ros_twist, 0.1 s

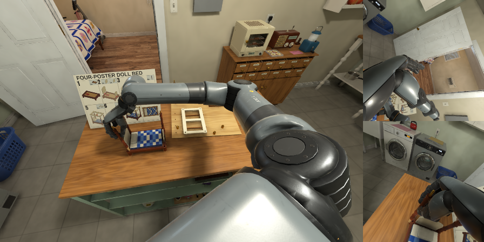R 535 -1 180, -25 12 -96, 48 88 -1, 4, tips 17 37 123, 25 61 124, 6 56 124, -14 42 57. L 432 155 630, 68 -73 13, -71 -59 39, 96, tips 17 13 122, 29 -106 123, 6 -107 125, -18 -107 121. Base. Head -33 50. Camera 116 -40 660, 54 -35 -76, -54 -84 0

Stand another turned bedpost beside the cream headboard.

right_twist: {linear: {x: 0.007, y: 0.006, z: -0.030}, angular: {x: 0.00, y: 0.00, z: 0.00}}
right_gripper: {position: 0.000}
right_thumb: {thumb_x: 0.000, thumb_y: 0.000, thumb_z: 0.000}
right_index: {index_x: 0.000, index_y: 0.000, index_z: 0.000}
right_middle: {middle_x: 0.000, middle_y: 0.000, middle_z: 0.000}
right_ring: {ring_x: 0.000, ring_y: 0.000, ring_z: 0.000}
left_twist: {linear: {x: 0.000, y: 0.000, z: 0.000}, angular: {x: 0.00, y: 0.00, z: 0.00}}
left_gripper: {position: 0.096}
left_thumb: {thumb_x: 0.000, thumb_y: 0.000, thumb_z: 0.000}
left_index: {index_x: 0.000, index_y: 0.000, index_z: 0.000}
left_middle: {middle_x: 0.000, middle_y: 0.000, middle_z: 0.000}
left_ring: {ring_x: 0.000, ring_y: 0.000, ring_z: 0.000}
cmd_vel: {linear: {x: 0.000, y: 0.000}, angular: {z: 0.00}}
head: {pan: 0.00, tilt: 0.00}
